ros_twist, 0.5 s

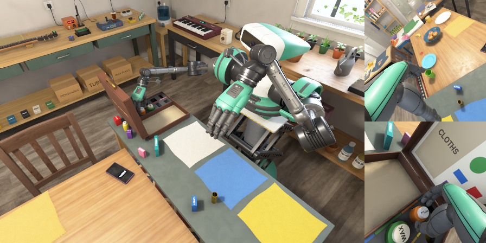R 491 -513 849, 1 -1 -100, 91 42 1, 42, tips 15 18 124, 24 75 125, 6 75 125, -10 40 66, -21 40 59. L 534 173 1244, 0 -1 -100, -100 0 0, 96, tips 15 12 123, 21 -106 124, 4 -106 125, -13 -107 122, -28 -104 102. Base. Camera 930 495 1717, -43 -59 -68, -78 62 -4

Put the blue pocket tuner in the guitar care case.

right_twist: {linear: {x: 0.001, y: 0.114, z: 0.104}, angular: {x: -0.01, y: 0.00, z: 0.07}}
right_gripper: {position: 0.049}
right_thumb: {thumb_x: 0.000, thumb_y: -0.009, thumb_z: 0.000}
right_index: {index_x: 0.000, index_y: 0.012, index_z: 0.000}
right_middle: {middle_x: 0.001, middle_y: 0.012, middle_z: 0.000}
right_ring: {ring_x: 0.000, ring_y: 0.000, ring_z: 0.000}
right_little: {little_x: 0.000, little_y: 0.000, little_z: 0.000}
left_twist: {linear: {x: 0.000, y: 0.000, z: 0.000}, angular: {x: 0.00, y: 0.00, z: 0.00}}
left_gripper: {position: 0.096}
left_thumb: {thumb_x: 0.000, thumb_y: 0.000, thumb_z: 0.000}
left_index: {index_x: 0.000, index_y: 0.000, index_z: 0.000}
left_middle: {middle_x: 0.000, middle_y: 0.000, middle_z: 0.000}
left_ring: {ring_x: 0.000, ring_y: 0.000, ring_z: 0.000}
left_little: {little_x: 0.000, little_y: 0.000, little_z: 0.000}
cmd_vel: {linear: {x: 0.000, y: 0.000}, angular: {z: 0.000}}
